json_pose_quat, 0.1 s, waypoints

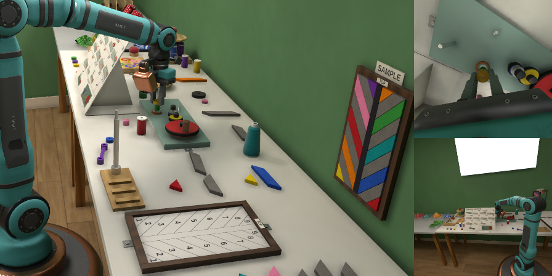R 574 66 66, 0 0 -100, 37 -93 0, 25. Base. Camera -342 -1340 690, 58 71 -41, 79 -60 8
{"arm": {"position": [0.574, 0.066, 0.066], "rotation": [0.001, -0.982, -0.188, 0.000], "gripper": 0.025}, "base": [0.000, 0.000, 0.000]}

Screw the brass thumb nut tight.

{"arm": {"position": [0.574, 0.067, 0.067], "rotation": [0.001, -0.982, -0.190, 0.001], "gripper": 0.000}}
